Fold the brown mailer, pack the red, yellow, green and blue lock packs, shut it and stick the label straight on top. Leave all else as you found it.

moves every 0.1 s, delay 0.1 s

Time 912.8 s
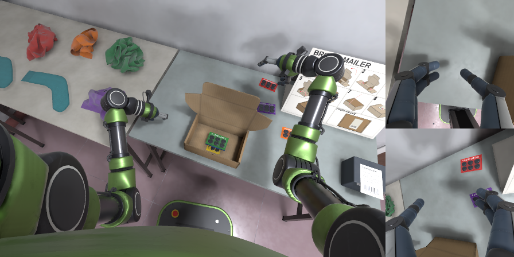C562 R582648396485585550582539458100t500441645i512558647m488558646e575639283 L460681358520593531597486479039t500529645i512472647m488473646e446654262

R500528553500500489500
R512536539499501484500
R524544525499501479500
R533550516498501476500
R538553511498501475500
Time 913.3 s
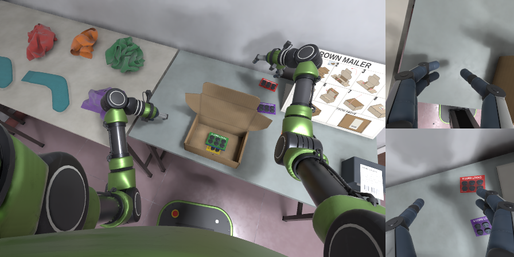C562 R587663415503587549588521457100t500441645i512558647m488558646e575628297 L460681358520593531597486479039t500529645i512472647m488473646e446654262

R539554509497501474500
R532545506498500478500
R519527503499500486500
R508511500500500493500
hold
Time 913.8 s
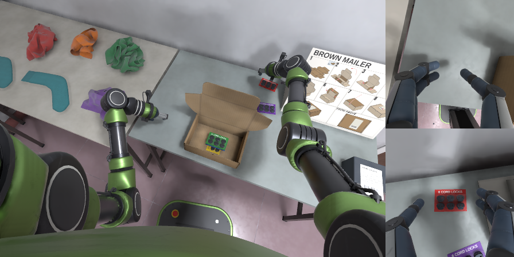C562 R600682418529584546590493457100t500441645i512558647m488558646e576623302 L460681358520593531597486479039t500529645i512472647m488473646e446654261

hold
hold
R501515499500498500500
R502528499500496500500
R502532499
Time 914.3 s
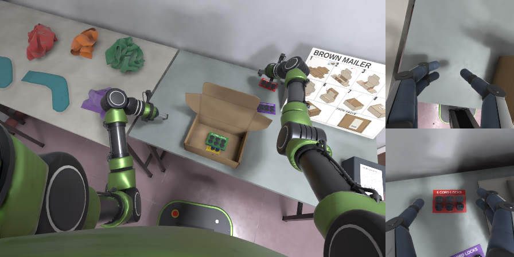C562 R601684419529583547590492458100t500441645i512558647m488558646e576623303 L460681358520593531597486479039t500529645i512472647m488473646e446654262

R501525498
R500514498
hold
hold
hold
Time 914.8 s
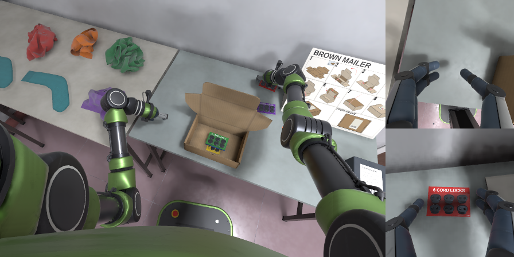C562 R602693419528583548591493459100t500441645i512558647m488558646e578618306 L460681358520593531597486479039t500529645i512472647m488473646e446654262

hold
Rt500510500i500492500m500491500
Rt500513500i500488500m500487500
Rt500513500i500488500m500487500
Rt500507501i500495500m500496500
Rt500506501i500498500m500497500
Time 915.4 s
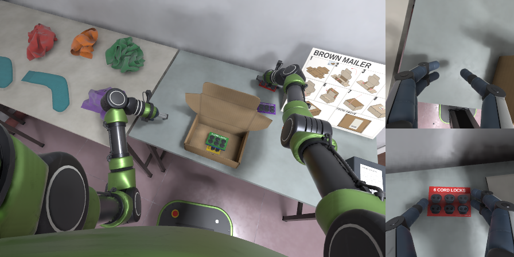C562 R601693419528583548591493460080t500450645i512547647m488547646e578618306 L460681358520593531597486479039t500529645i512472647m488473646e446654262

Rt500511500i500495500m500493500
Rt500516499i500492500m500488500
Rt500514499
Rt500515499i500492499m500484499
Rt500515499i500493499m500482499
Rm500481499
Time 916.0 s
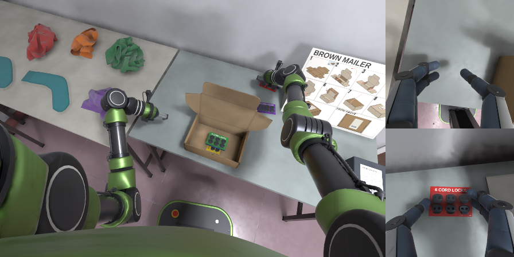C562 R601693419528583548591493460072t500454645i512538646m488549646e578618306 L460681358520593531597486479039t500529645i512472647m488473646e446654262

hold
R500496498
R500488497
R497474493499499503500t500513499i500501500m500484499
R493457483498499508500
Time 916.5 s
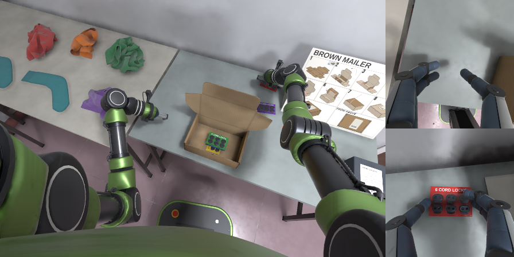C562 R601691418528583547591493460069t500455645i512533646m488549647e578619305 L460681358520593531597486479039t500529645i512472647m488473646e446654261

R489446474496499512500t500512499
R488440468495499515500t500511500m500484500
R488438467495499516500t500510500i500501501
R487438466495499516500m500484500
R488442463494501516500i500501500m500481499
